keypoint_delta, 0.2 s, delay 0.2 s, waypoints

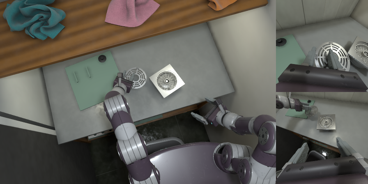R 304 1109 208, -49 73 47, 69 0 73, 94. L -53 1260 425, 30 56 77, 93 0 -36, 42. Base. Camera 1356, 0 97 25, 100 0 0

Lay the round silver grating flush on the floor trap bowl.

R500500500499500500499500500 L589501501522498479543499491 B500500500
